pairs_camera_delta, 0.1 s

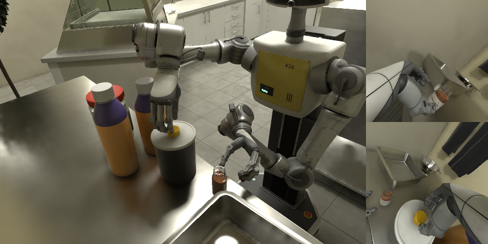R -31 -1 711, 9 82 57, -29 57 -77, 46, tips 14 20 134, 25 82 135, 6 82 136, -11 83 131. L 149 139 743, -66 65 -38, -70 -35 62, 53, tips 13 -16 134, 25 -85 136, 6 -86 135, -11 -86 131. Camera 610, -9 -82 -57

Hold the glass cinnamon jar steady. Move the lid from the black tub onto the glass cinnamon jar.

R: position x=+1 y=+10 z=+7 thumb thumb_x=-1 thumb_y=+0 thumb_z=+0 index index_x=+0 index_y=+0 index_z=+0 middle middle_x=+0 middle_y=+0 middle_z=+0 ring ring_x=+0 ring_y=+0 ring_z=+0 | L: position x=-16 y=+12 z=-8 grip=+1 thumb thumb_x=+0 thumb_y=+0 thumb_z=+0 index index_x=+0 index_y=+0 index_z=+0 middle middle_x=+0 middle_y=+0 middle_z=+0 ring ring_x=+0 ring_y=+0 ring_z=+0
